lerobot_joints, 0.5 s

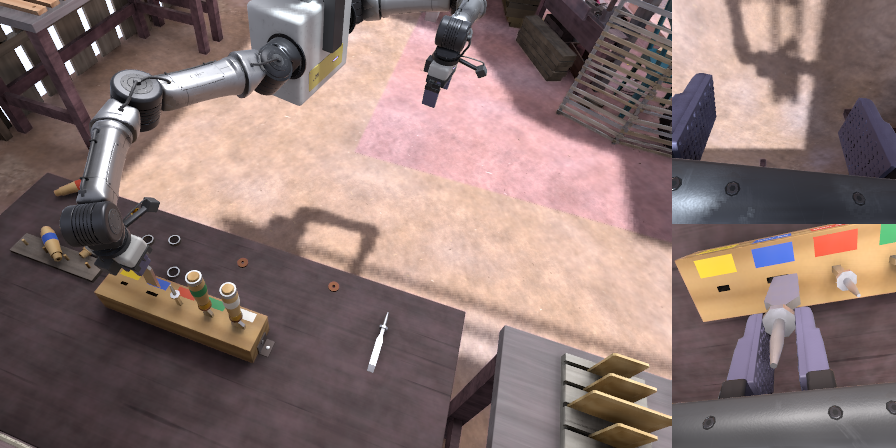R joints 53 113 -68 58 114 -96 27, 125 -835 218, -3 18 -98, 98 18 1, 19. L joints 104 18 -85 103 105 -96 86, 449 2 277, 0 0 -100, 0 -100 0, 94. Torso joints 260. Base. Camera 678 -1064 983, -26 56 -79, 87 49 6
{"right_j1.pos": 52.7, "right_j2.pos": 112.6, "right_j3.pos": -67.8, "right_j4.pos": 58.2, "right_j5.pos": 113.5, "right_j6.pos": -95.7, "right_j7.pos": 27.4, "right_grip.pos": 20, "left_j1.pos": 103.8, "left_j2.pos": 18.3, "left_j3.pos": -85.1, "left_j4.pos": 102.6, "left_j5.pos": 104.9, "left_j6.pos": -95.9, "left_j7.pos": 85.7, "left_grip.pos": 100, "t1.pos": 260.1, "forward.pos": 0.0, "left.pos": 0.0, "turn_left.pos": 0.0}

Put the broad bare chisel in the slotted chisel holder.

{"right_j1.pos": 53.0, "right_j2.pos": 109.6, "right_j3.pos": -70.9, "right_j4.pos": 52.0, "right_j5.pos": 114.0, "right_j6.pos": -95.9, "right_j7.pos": 23.2, "right_grip.pos": 11, "left_j1.pos": 103.8, "left_j2.pos": 18.2, "left_j3.pos": -85.2, "left_j4.pos": 102.6, "left_j5.pos": 104.9, "left_j6.pos": -95.9, "left_j7.pos": 85.7, "left_grip.pos": 100, "t1.pos": 260.2, "forward.pos": 0.0, "left.pos": 0.0, "turn_left.pos": 0.0}
